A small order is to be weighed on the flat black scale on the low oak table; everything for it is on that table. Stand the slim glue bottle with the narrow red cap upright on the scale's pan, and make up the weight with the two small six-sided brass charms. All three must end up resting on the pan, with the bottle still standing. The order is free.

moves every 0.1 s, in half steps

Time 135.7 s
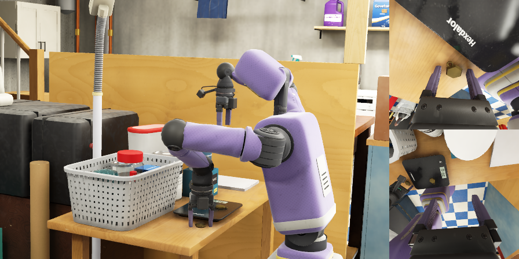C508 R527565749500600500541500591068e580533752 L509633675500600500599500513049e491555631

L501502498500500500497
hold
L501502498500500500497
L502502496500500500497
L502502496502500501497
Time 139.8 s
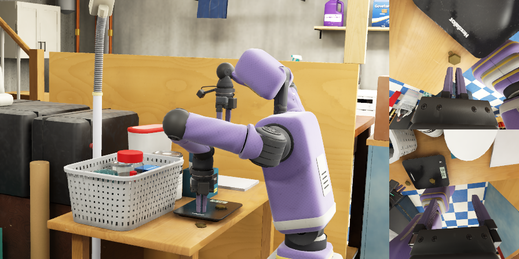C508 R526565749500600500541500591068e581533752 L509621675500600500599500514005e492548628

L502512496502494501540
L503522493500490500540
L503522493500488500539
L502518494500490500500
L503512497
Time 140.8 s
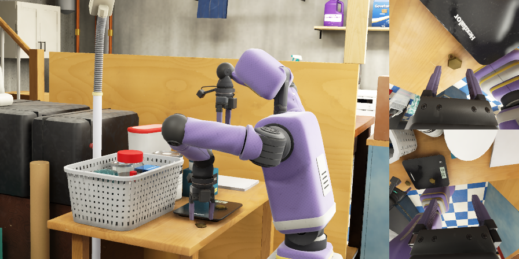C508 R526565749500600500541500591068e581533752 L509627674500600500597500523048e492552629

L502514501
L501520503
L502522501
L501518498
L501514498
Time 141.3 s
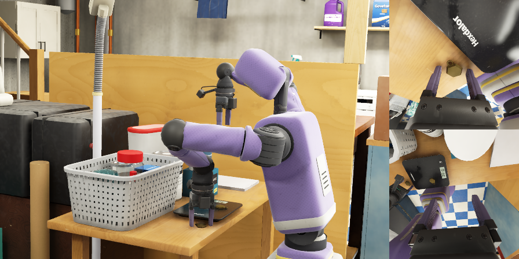C508 R526565749500600500541500591068e581533752 L509633675500600500597500523048e491555630

hold
hold
L501502498500498500497
hold
hold
hold
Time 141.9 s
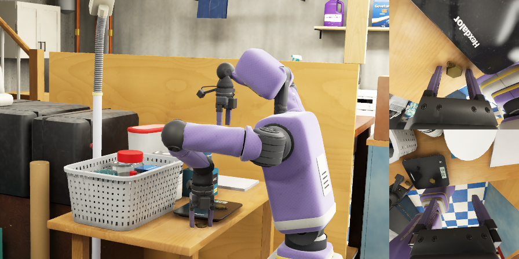C508 R527565749500600500541500591068e581533752 L509633675500600500597500523045e491556631

L503502499500500500497
hold
L501502498500500500497
hold
L501502498502500501497
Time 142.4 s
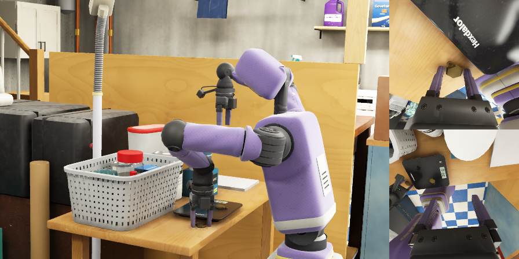C508 R527565749500600500541500591068e581533752 L509633675500600500597500523039e491556631

hold
L501502498500500500497
hold
L502502496500500500497
hold
L502496496500500500497
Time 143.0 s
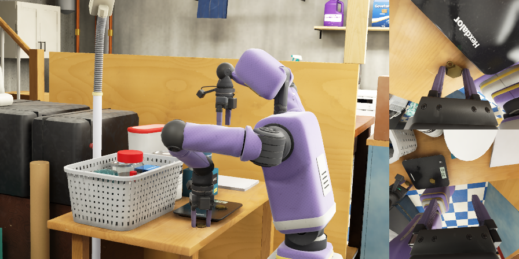C508 R526565749500600500541500591068e581533752 L509633675500600500597500523034e491556631

L503486497
L503470499
L501452498e504466491
L501450498
L503462499
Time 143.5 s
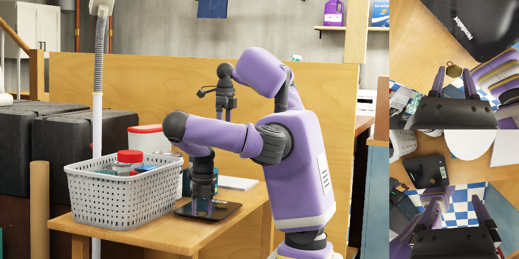C508 R527565749500600500541500591068e581532752 L509623675500600500597500523034e492549629

L501478498
hold
hold
hold
L508498512500498500500
L514496529500494500500
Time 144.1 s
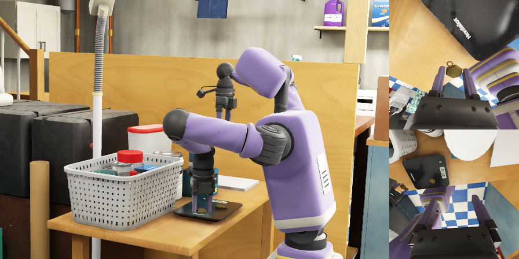C508 R526565749500600500541500591068e581532752 L510621676500600500597500524034e492548629

L521496554502488501500
L531496573502482501500
L535498583500480500500e520510584
L534504581503480499500e527512582
L523522550503488499500e518524552
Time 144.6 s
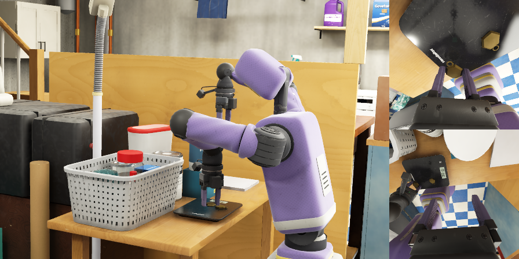C508 R526565749500600500541500591068e581533752 L517621696500600500592500539034e497550649

L510536517502496501500e507528525
L504532502502498501500
L501520498502500501515
L501510498
L501502498500500500500
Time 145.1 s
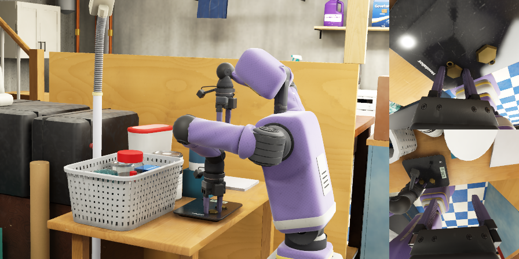C508 R526565749500600500541500591068e581532752 L518628698500600500591500541039e498555653

hold
hold
hold
L502486494
L501470492502498501500
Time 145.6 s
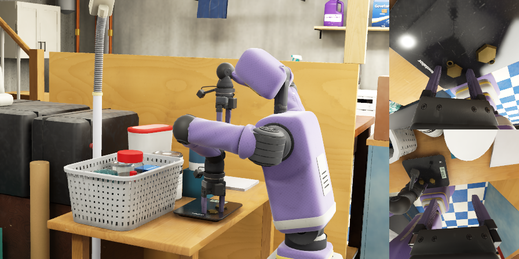C508 R526565749500600500541500591068e581533752 L518627698500600500591500541049e498554653

L496446483504496502500
L488428476507492505497
L471430471513486512500
L454442470517482518500
L446448469518480518497e497462438
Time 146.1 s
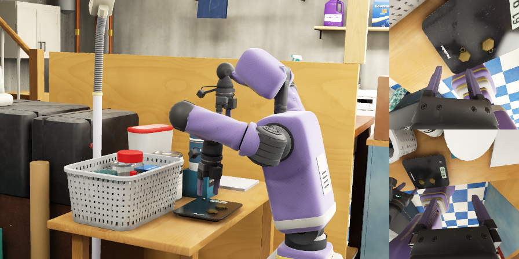C508 R526565749500600500541500591068e581533752 L512611692491599509587503550046e495543640

L444448468518478518500
L444448468518478518497
L446450469518478518500
L446450469520478519497
L444450468520478519500
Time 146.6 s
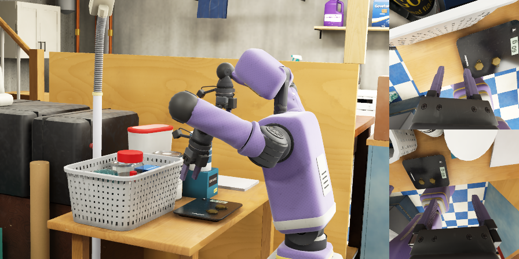C508 R526565749500600500541500591068e581533752 L497597684471593524573506568038e497536621

L442450468518478518500
L440452467518478518500
L436460467520478519500e512504449
L429466467520478519500e512508455
L424474469518480518500
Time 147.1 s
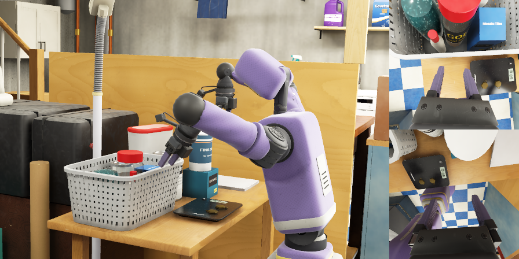C508 R526565749500600500541500591068e581533752 L479585675450581532557503582038e500536605

L425482472515480517500
L446488478510486513500
L470492488508492507500
L485496494505496504500
L495498496501498503500
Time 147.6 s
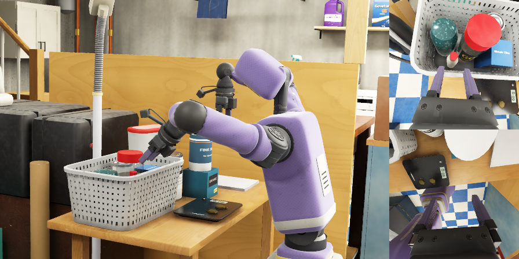C508 R526565749500600500541500591068e581533752 L466582671439572533548499588038e501539600

L499498497
hold
hold
hold
L495506502
L486516507
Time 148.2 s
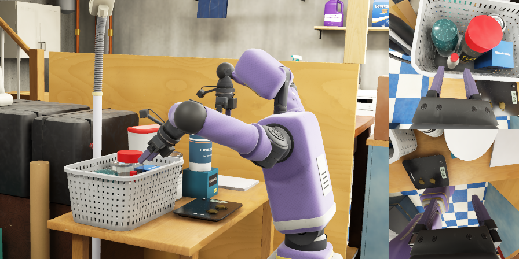C508 R526565749500600500541500591068e581533752 L465583671439572533547500588038e501540600

L477524514
L469532518
L469534518
L474532515
L484528508
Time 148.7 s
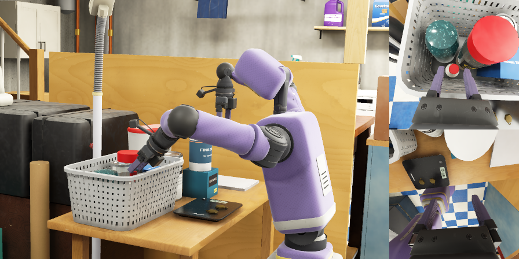C508 R526565749500600500541500591068e581533752 L457591676439572533547500588038e497544606

L490522504499500502500
L493518501e494504515
L497514501
L500506500
L501502498
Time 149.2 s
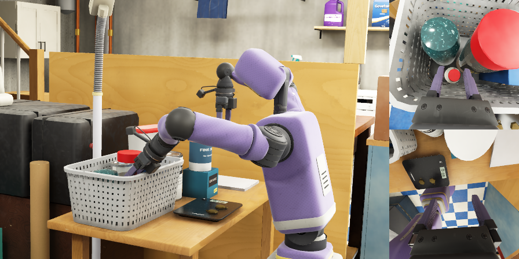C508 R526565749500600500541500591068e581533752 L455596677438572533547501588038e495545609

hold
L501498498500500500494
hold
hold
L503500499502500501494
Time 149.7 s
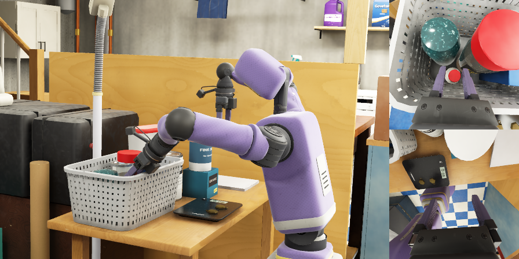C508 R526565749500600500541500591068e581533752 L455596677438572533547500588026e495545609

hold
L503498497500500500494
hold
L501498498500500500494
hold
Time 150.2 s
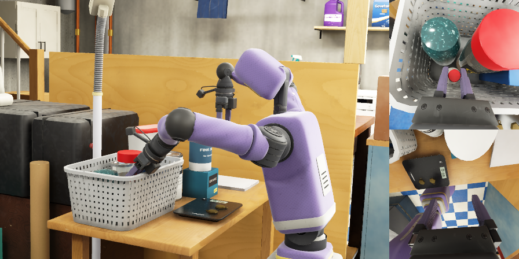C508 R526565749500600500541500591068e581533752 L454596677438572533547500588021e495545609

L503498499
L503496499
L503486499
L503472499
L503450497
L503428497
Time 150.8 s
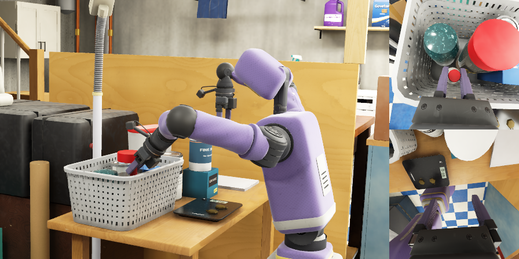C508 R526565749500600500541500591068e581533752 L455590677439572533547500588021e496543608

L505412498
L505406498e517460500
L506402496e518460503
L506402496e517464507
L506408496
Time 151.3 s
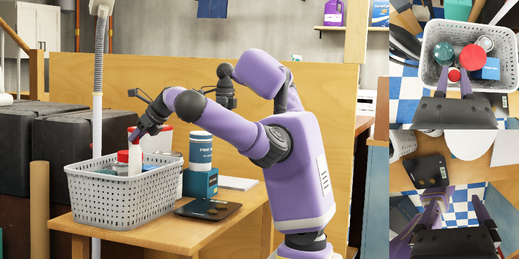C508 R526565749500600500541500591068e581533752 L456565676439572533547500588021e502532607

L505418498
L503440497
L503464497
L503482499
hold
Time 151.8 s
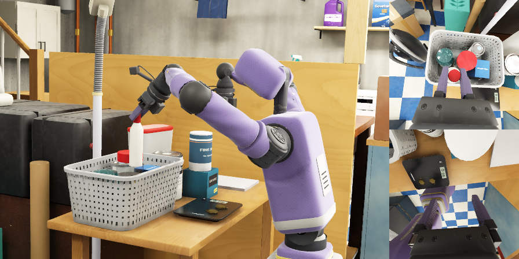C508 R526565749500600500541500591068e581533752 L457551676438572533547500588021e504528608

hold
hold
L514498502500502500500
L534498507500504500500
L560498516500510500500
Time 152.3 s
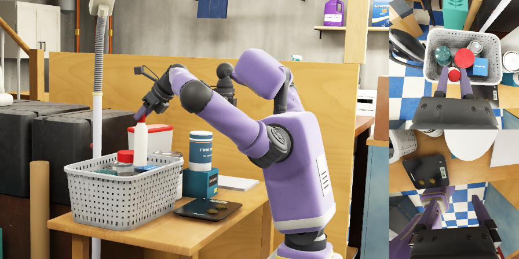C508 R526565749500600500541500591068e581533752 L462551678439572534549500587021e504527608

L585498524500514500500
L599498527501516498500
L602502531501518498500
L600512536500520500500
L594524545500520500500
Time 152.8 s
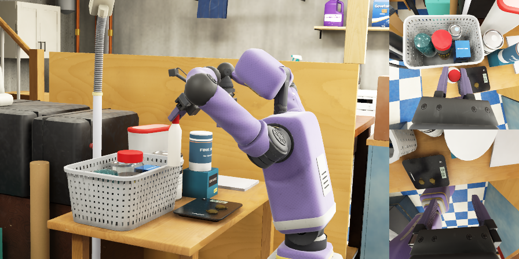C508 R526565749500600500541500591068e581533752 L488553687445571543562501578021e507523610

L580542554501520498500
L564558561501520498500
L550570563501520498500
L541576564500518500500
L536576560500518500500
